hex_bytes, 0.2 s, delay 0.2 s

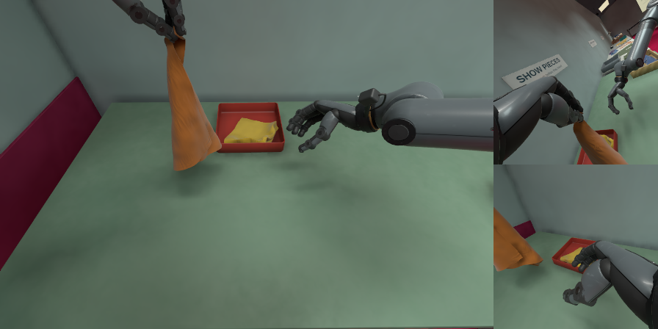R 123 360 403, -66 74 -13, -19 1 98, 50, tips 17 14 124, 27 80 125, 6 80 125, -16 81 121. L -112 125 389, 44 87 23, -76 50 -42, 0, tips 17 -39 125, 24 -52 125, 6 -50 126, -13 -48 121. Base. Head 0 49. Camera 535, 0 75 66, 100 0 0

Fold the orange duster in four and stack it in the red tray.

80B7F283081882F7D47A580080080080080080080080080080080080081E7DD81680287F8DCFFF800800800800800800800800800800800800800800800800800
